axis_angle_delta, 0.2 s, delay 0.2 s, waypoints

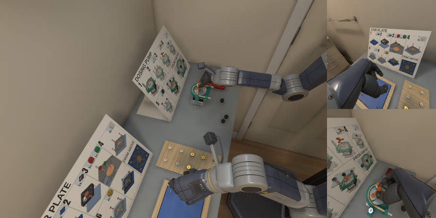R 567 -204 924, 46 6 -88, 12 -99 0, 4, tips 15 33 124, 16 59 125, 7 45 62, -10 42 56, -22 42 51. L 497 284 1018, 37 -31 -88, -64 -77 0, 15, tips 15 -26 124, 15 -68 125, 6 -43 74, -10 -40 66, -21 -39 59. Base. Camera 422 451 1635, 30 -51 -81, -92 -38 -9

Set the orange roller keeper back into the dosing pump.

right position: -0.1 -0.1 -0.4; rotation: -0.39 0.11 -0.92 0.1; gripper: 0.0; thumb: 0.1 1.1 -0.3; index: 0.1 -1.1 -0.4; middle: 0.0 0.0 0.0; ring: 0.0 0.0 0.0; little: 0.1 -0.1 0.1
left position: 0.0 0.0 0.0; gripper: 1.5; thumb: 0.0 0.0 0.0; index: 0.0 0.1 0.0; middle: 0.0 0.0 0.0; ring: 0.0 0.0 0.0; little: 0.0 0.0 0.0
base: 0.0 0.0 0.0
